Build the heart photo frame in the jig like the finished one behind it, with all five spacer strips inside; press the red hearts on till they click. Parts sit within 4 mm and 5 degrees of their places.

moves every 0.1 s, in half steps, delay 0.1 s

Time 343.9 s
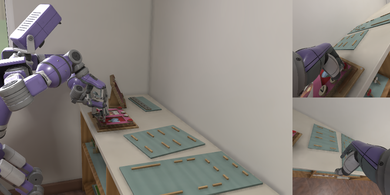C517 R448601563500600500600500503027t515518625i515576626m506543574r490540566e387577500 L444652638533593486407535512000t521456580i517452624m506456574r490460566e384582711

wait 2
Li499495502
Li499497502
Li499496502
Li500497501
Li499496501
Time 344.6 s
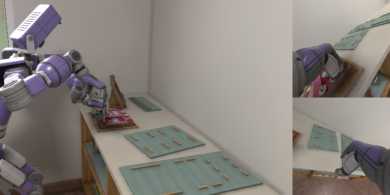C517 R448601563500600500600500503027t515518625i515576626m506543574r490540566e387577500 L444652638533593486407535512000t521456580i517453624m506456574r490460566e384582711

hold
Li500497501
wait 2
Li499498501
hold
Li499496501
Li499495501
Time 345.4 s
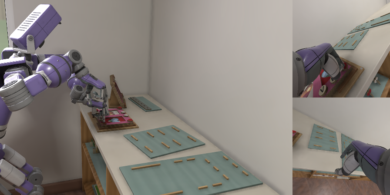C517 R448601563500600500600500503027t515518625i515576626m506543574r490540566e387577500 L444652638533593486407535512000t521456580i517453624m506456574r490460566e384582711

Li499494501
hold
hold
hold
Li499493502
hold
hold
hold
Li499493502
hold
hold
Li499492502
hold
hold
Li499491502
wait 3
Li498491503
hold
hold
Li499494502
